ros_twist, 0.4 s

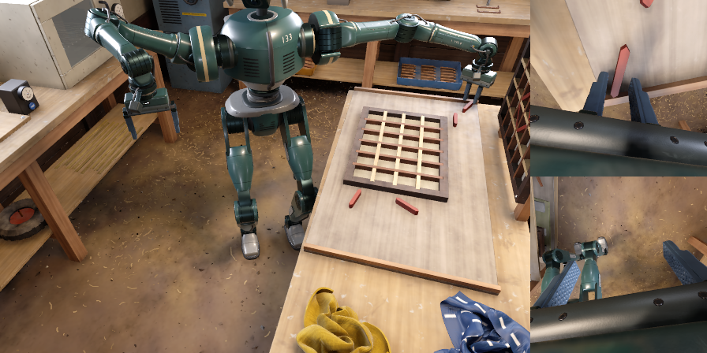R 370 -388 1071, 0 0 -100, 0 -100 0, 110. L 159 794 858, 1 0 -100, -83 -55 0, 28. Base. Camera 1356 -236 1715, -74 12 -67, 20 98 -5

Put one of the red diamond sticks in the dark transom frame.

right_twist: {linear: {x: 0.000, y: 0.000, z: 0.000}, angular: {x: 0.00, y: 0.00, z: 0.00}}
right_gripper: {position: 0.110}
left_twist: {linear: {x: -0.002, y: 0.000, z: -0.072}, angular: {x: 0.00, y: 0.00, z: 0.00}}
left_gripper: {position: 0.028}
cmd_vel: {linear: {x: 0.000, y: 0.000}, angular: {z: 0.000}}
